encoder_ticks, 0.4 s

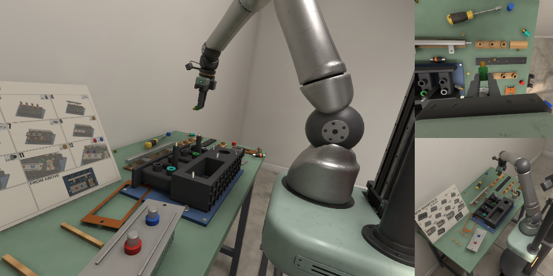R joints 4 24 -33 100 15 51 -47, 505 -273 219, 14 -11 -98, 8 -99 13, 17. Torso joints 545. Base. Camera 136 547 311, 35 -90 -26, -91 -39 12
2091,2316,1671,3182,2219,2624,1512,17,545,0,0,2048

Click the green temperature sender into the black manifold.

1894,2389,1616,3095,2023,3009,1693,0,544,0,0,2048
